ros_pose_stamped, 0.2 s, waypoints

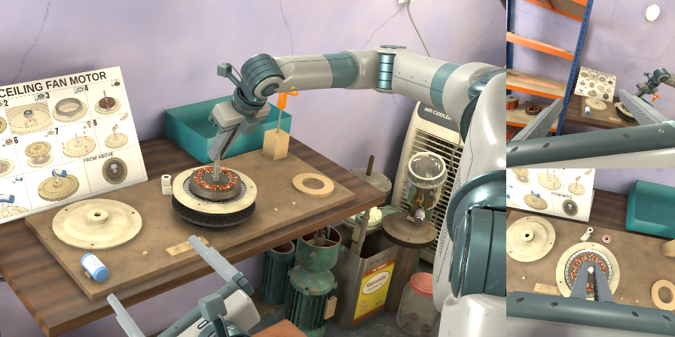R 633 -406 182, 39 -22 -89, -50 -86 0, 12. L 503 201 307, 77 -63 -8, -55 -72 43, 128. Base. Camera 190 914 920, 23 -85 -48, -95 -31 10
right_pose: {position: {x: 0.6335, y: -0.4056, z: 0.1818}, orientation: {x: 0.939, y: -0.253, z: 0.224, w: 0.059}}
right_gripper: {position: 0.0121}
left_pose: {position: {x: 0.5026, y: 0.2011, z: 0.3067}, orientation: {x: 0.729, y: -0.088, z: 0.573, w: 0.363}}
left_gripper: {position: 0.1280}
base: {forward: 0.0000, left: 0.0000, turn_left: 0.000}

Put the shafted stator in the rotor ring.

right_pose: {position: {x: 0.6322, y: -0.4046, z: 0.1734}, orientation: {x: 0.939, y: -0.253, z: 0.225, w: 0.060}}
right_gripper: {position: 0.0000}
left_pose: {position: {x: 0.5019, y: 0.2011, z: 0.3070}, orientation: {x: 0.729, y: -0.088, z: 0.574, w: 0.364}}
